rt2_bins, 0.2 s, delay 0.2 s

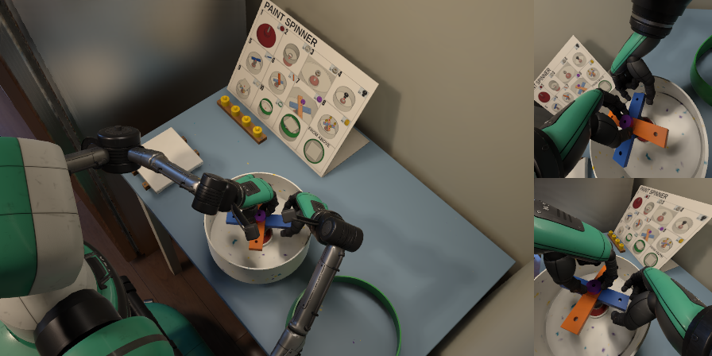R 490 -89 122, -33 33 -88, 70 71 0, 27, tips 15 18 124, 15 76 126, 6 43 74, -10 40 66, -21 39 60. L 446 -46 142, 1 2 -100, -100 0 -1, 21, tips 16 -29 124, 24 -66 125, 6 -64 125, -10 -43 56, -22 -42 51. Base. Camera 131 -439 1096, 35 40 -85, 77 -64 1

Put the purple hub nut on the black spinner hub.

0 128 128 128 128 128 128 208 128 130 128 128 126 128 128 128 128 128 128 128 128 128 128 127 128 128 128 128 127 239 128 127 128 128 128 128 128 128 128 128 128 128 128 128 128 128 128 128
